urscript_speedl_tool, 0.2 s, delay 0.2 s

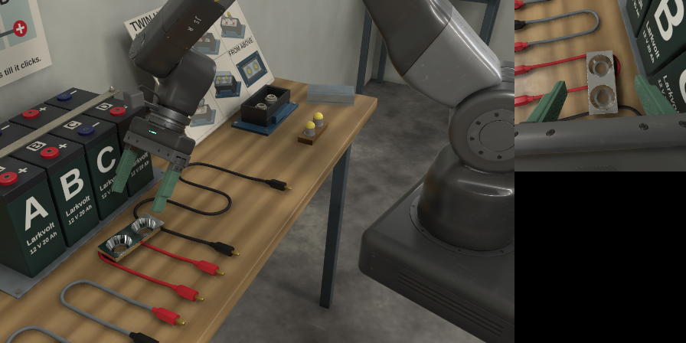R -200 498 671, -38 77 -52, -81 0 59, 85. Base. Camera 585, 0 56 83, 100 0 0

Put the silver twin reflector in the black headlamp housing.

speedl(in_tool([-0.024, 0.002, 0.100, 0.01, 0.00, 0.00]), a=5)
rq_move(97)
set_base([0.000, 0.000, 0.00])
